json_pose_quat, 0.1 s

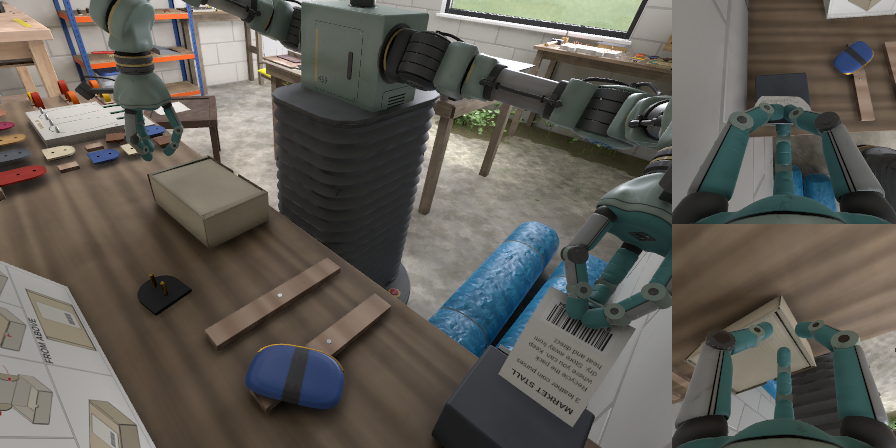R 552 -54 921, 3 0 -100, -84 -55 -2, 30, tips 0 -23 147, 20 12 147, -20 11 147. L 418 685 982, 72 -4 -70, 30 -88 36, 0, tips 0 6 146, 6 -3 146, -7 -5 146. Base. Camera 768 664 1242, -59 -55 -59, -71 70 6
{"right": {"position": [0.552, -0.054, 0.921], "rotation": [0.007, -0.879, 0.477, -0.013], "gripper": 0.030, "thumb": [0.000, -0.023, 0.147], "index": [0.020, 0.012, 0.147], "middle": [-0.020, 0.011, 0.147]}, "left": {"position": [0.418, 0.685, 0.982], "rotation": [0.110, 0.896, 0.213, 0.373], "gripper": 0.000, "thumb": [0.000, 0.006, 0.146], "index": [0.006, -0.003, 0.146], "middle": [-0.007, -0.005, 0.146]}, "base": [0.000, 0.000, 0.000]}

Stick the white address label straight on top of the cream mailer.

{"right": {"middle": [-0.020, 0.012, 0.147]}, "left": {"position": [0.420, 0.684, 0.994], "rotation": [0.108, 0.899, 0.214, 0.367], "thumb": [0.000, -0.003, 0.141], "index": [-0.004, 0.003, 0.140], "middle": [0.002, 0.001, 0.140]}}
